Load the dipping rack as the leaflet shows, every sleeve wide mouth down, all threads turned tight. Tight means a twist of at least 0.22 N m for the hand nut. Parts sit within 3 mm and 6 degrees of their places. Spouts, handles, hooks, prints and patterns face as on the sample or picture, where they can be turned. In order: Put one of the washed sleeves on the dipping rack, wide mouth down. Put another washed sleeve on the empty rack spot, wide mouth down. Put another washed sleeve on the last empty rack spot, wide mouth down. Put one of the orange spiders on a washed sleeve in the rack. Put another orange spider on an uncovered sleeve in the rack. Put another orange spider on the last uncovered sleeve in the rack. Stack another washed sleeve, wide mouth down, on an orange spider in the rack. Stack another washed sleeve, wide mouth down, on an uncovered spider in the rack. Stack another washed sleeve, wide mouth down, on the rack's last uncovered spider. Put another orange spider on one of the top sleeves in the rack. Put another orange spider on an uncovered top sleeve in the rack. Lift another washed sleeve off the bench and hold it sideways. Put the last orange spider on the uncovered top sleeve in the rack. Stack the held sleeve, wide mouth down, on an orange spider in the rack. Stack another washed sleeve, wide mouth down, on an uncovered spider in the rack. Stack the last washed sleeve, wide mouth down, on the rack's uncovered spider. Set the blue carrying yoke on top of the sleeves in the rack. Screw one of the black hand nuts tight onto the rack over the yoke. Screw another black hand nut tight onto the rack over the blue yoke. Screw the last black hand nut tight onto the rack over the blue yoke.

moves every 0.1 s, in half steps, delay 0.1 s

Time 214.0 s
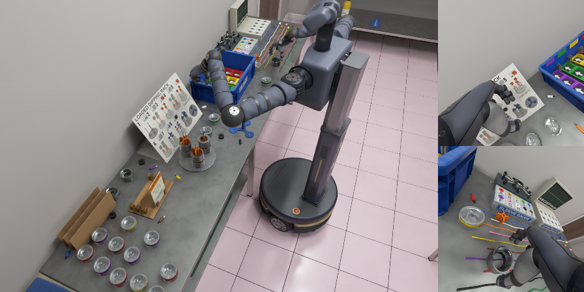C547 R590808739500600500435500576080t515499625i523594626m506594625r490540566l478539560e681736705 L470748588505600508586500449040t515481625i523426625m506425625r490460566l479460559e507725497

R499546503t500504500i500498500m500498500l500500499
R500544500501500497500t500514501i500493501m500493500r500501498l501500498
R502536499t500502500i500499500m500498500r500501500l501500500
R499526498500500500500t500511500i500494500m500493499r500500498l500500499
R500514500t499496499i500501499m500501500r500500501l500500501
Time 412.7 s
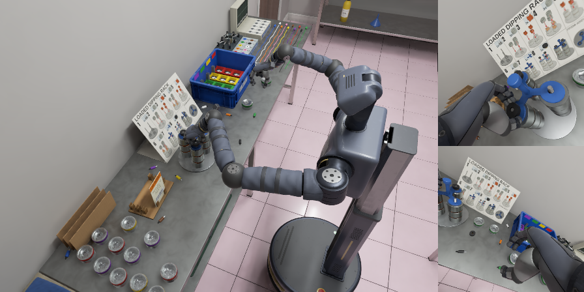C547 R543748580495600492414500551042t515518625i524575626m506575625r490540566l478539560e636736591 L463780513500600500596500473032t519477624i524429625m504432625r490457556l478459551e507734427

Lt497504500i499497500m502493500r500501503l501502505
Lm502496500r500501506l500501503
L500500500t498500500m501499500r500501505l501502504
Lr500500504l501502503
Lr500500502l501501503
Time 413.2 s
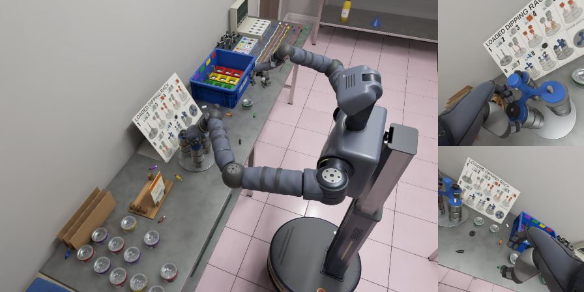C547 R543748580495600492414500551042t515518625i524575626m506575625r490540566l478539560e636736591 L463780513500600500596500472042t516482624i523425625m506424625r490459563l479461556e507734427

L501492497r500500502
L501472491
L497456474502502499500l500500501
L495462438504504499500r500501501
L491474405506504498500
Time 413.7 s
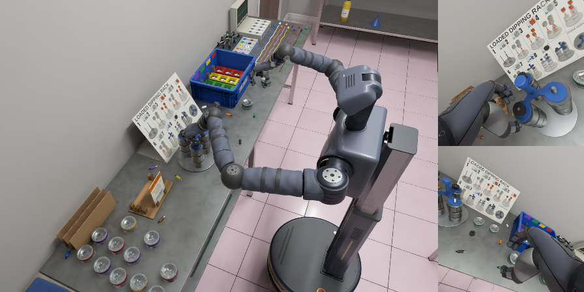C547 R543748581495600491414500551042t515518625i524575626m506575625r490540566l478539560e636736591 L463773507500600502596500471042t515482624i523425625m506424625r490459566l479461559e505731419

L490484389506502498500e492496384
L492488388503502497500
L493488392503502497500
L496488395503502497500
L496488393504502499500
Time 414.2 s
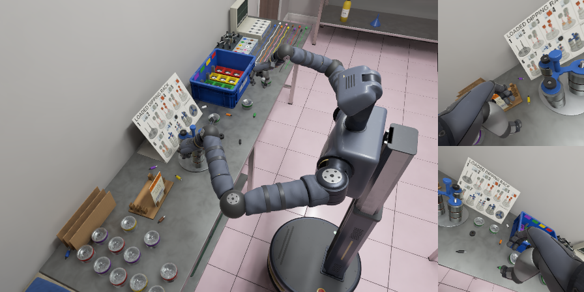C547 R543748580495600492414500551042t515518625i524575626m506575625r490540566l478539560e636736591 L461769480502600505595500469042t515482624i523425625m506424625r490460566l479461559e505731395

L495488391e529492403
L495486391501502497500e534490407
L496484393503502497500e540486409
L497482397504504499500
L496480406
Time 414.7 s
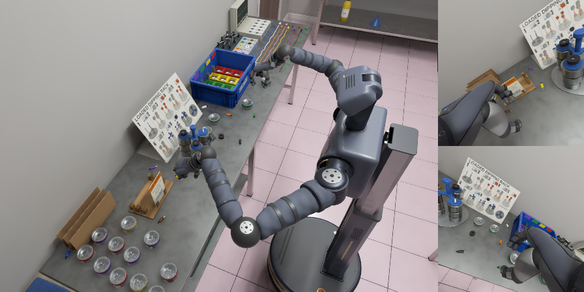C547 R543748580495600492414500551042t515518625i524575626m506575625r490540566l478539560e636737591 L460765449503600509594500467042t515482624i523425625m506424625r490460566l479461559e516729364

L497484427502502499500
L499490449
L500494477501500497500
hold
L499502503
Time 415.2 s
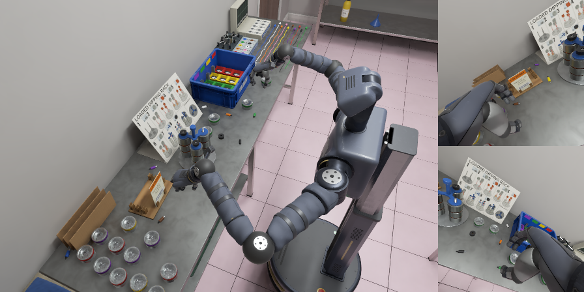C547 R543748580495600492414500551042t515518625i524575626m506575625r490540566l478539560e636737591 L459762437504599510594500466042t515482624i523425625m506424625r490460566l479461559e522728355

hold
hold
hold
B505500502
B516500506
B530500512
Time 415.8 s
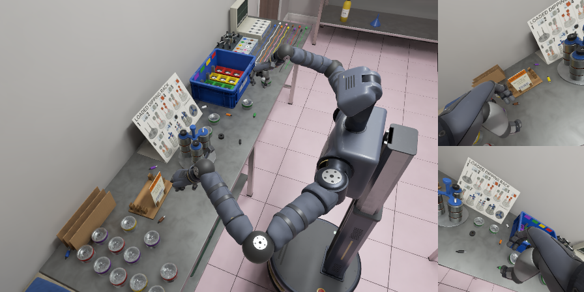C547 R543747580495600492414500551042t515518625i524575626m506575625r490540566l478539560e635737591 L459762437504599510594500466042t515482624i523425625m506424625r490460566l479461559e521728356

B543501518
B553501522
L493504498 B559501523
R497500499 B560501523
B557501524
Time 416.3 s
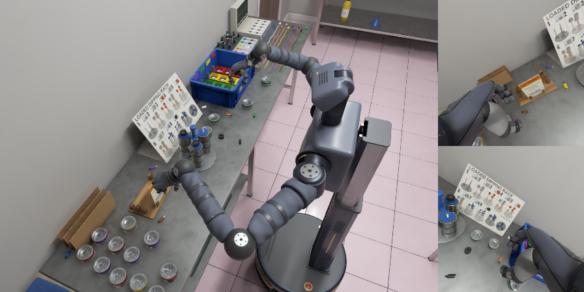C547 R508748584496600491410500544042t515518625i524575626m506575625r490540566l478539560e595737603 L435763435503599510596500473042t515482624i523425625m506424625r490460566l479461559e502728359

B551501521
B542501517
L504498501 B529501512
B514500505
hold
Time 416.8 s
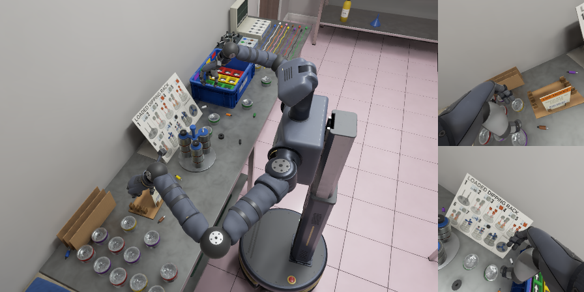C547 R478748585497600491407501538042t515518625i524575626m506575625r490540566l478539560e569737609 L415763432503599510598499480042t515482624i523425625m506424625r490460566l479461559e489728360

R513494500 L510494498
hold
hold
hold
hold
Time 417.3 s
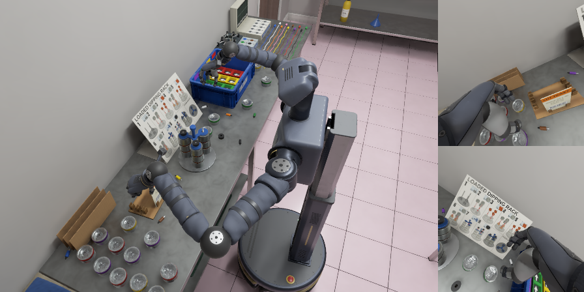C547 R480747585496600491408500538042t515518625i524575626m506575625r490540566l478539560e570737609 L416762432502599510598500480042t515482624i523425625m506424625r490460566l479461559e489728360

hold
R501522491499492498500t500499500i500501500m500501500
R494552483499482496500t500495500i500505500m500505500
R493578475498472494500
R497590467498468494500
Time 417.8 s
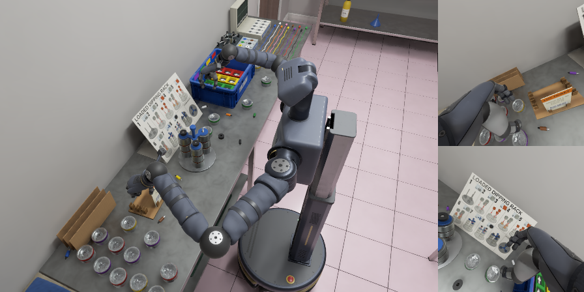C547 R479753583499600491405502532045t515517625i524577626m506577625r490540566l478539560e570738608 L416763432502599510598500480042t515482624i523425625m506424625r490460566l479461559e489728360

R507596459499466496500
R515594454497466499500
R524590453500466500500
R532588452503466501500
R539586454503468503500
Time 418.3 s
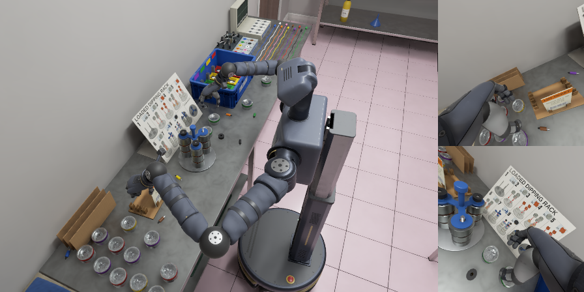C547 R481778573505599490400505502051t515514625i524580626m506580625r490540566l478539560e576744608 L416763432503599510598500480042t515482624i523425625m506424625r490460566l479461559e489728360

R542586457505468507500
R539588467509468507500
R533586473510472509500
R520570484506480506500
R509552495503490503500
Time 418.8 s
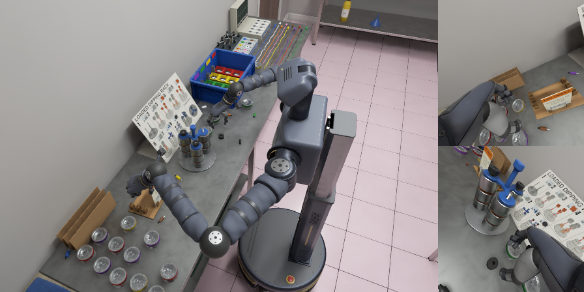C547 R492803562501600499404500471051t515514625i524580626m506580625r490540566l478539560e585747607 L416763432503599510598500480042t515482624i523425625m506424625r490460566l479461559e489728360

R500528500503496501500
hold
hold
hold
hold
hold
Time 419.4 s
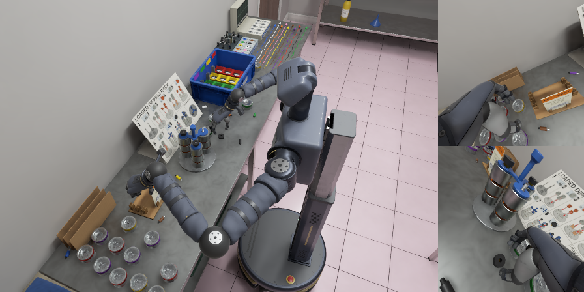C547 R492808562500600500405500468051t515514625i524580626m506580625r490540566l478539560e585748606 L416763432503599510598500480042t515482624i523425625m506424625r490460566l479461559e489728360

R498500501
hold
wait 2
R502518499
R504536499t500504500i500496500m500496500
R504544499t500506500i500498500m500498500
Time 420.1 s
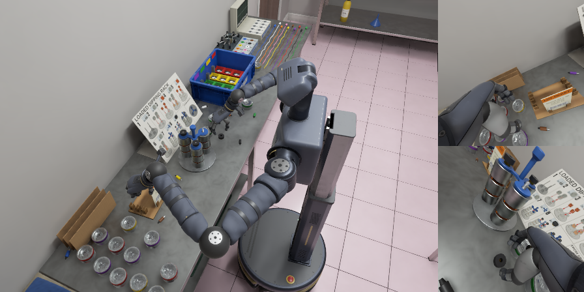C547 R492811562500600500405500468051t515514625i524580626m506580625r490540566l478539560e585749606 L416763432503599510598500480042t515482624i523425625m506424625r490460566l479461559e489728360

R502544499t501514498i499493499m500494499r500500498l501501498
R500536500t500503500i500498500m500499500r500500499l501500500
R500526500t500497500m500499500r500500501
R500514500r500500501l500500501
Re499496503
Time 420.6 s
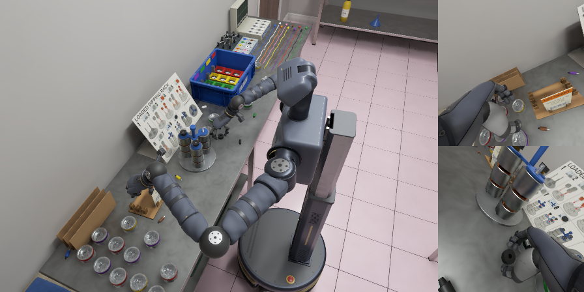C547 R492820562500600500405500468041t515520624i524575626m506576625r490540566l479539560e585753605 L416763432503599510598500480042t515482624i523425625m506424625r490460566l479461559e489728360

hold
Rt500504500i500495500m500496500
Rt500512500i500487500m500489500
Rt500512500i500487500m500489500
Rt500511500i500493499m500489500
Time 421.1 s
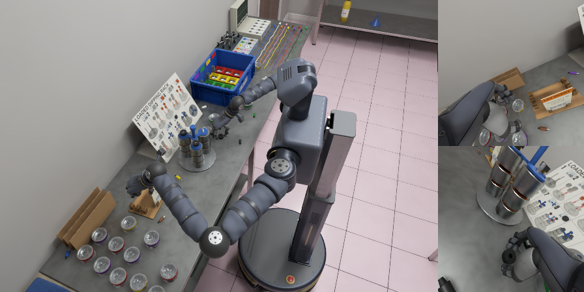C547 R492820562500600500405500468029t515524624i524568626m506569625r490540566l479539560e585753605 L416763432503599510598500480042t515482624i523425625m506424625r490460566l479461559e489728360

Rt501505498m500499499
Rt502518494i498492497m500495497r500500497l500500498
Rt503529489i497487495m499489494l501500497
Rt503530489i497485495m499487494r500500497
Rt503529489i498483494m499485494r500500497l501501497
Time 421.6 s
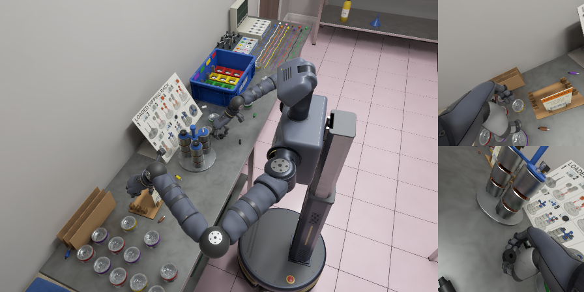C547 R492821562500600500405500468025t515527624i524566625m506568625r490540564l479539557e585753605 L416763432503599510598500480042t515482624i523425625m506424625r490460566l479461559e489728360

Ri498483495r500500497
Rr500500497l500500498
Rr500500497l500500498
hold
R500496500r500501497l500501498
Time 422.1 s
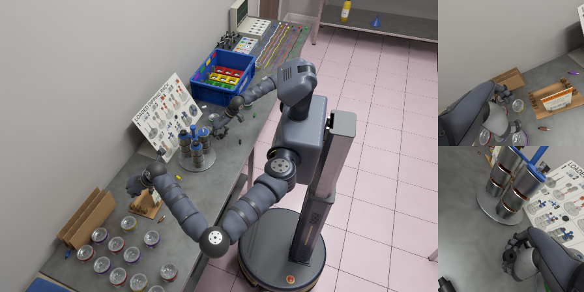C547 R492821562500600500405500468024t515527624i524565625m505568625r490540559l479540554e585753605 L416763432503599510598500480042t515482624i523425625m506424625r490460566l479461559e489728360

R500474500
R498450501500504500500
R494438502498512501500r500501499l500501499
R487438505500522500500
R474442509500530500500
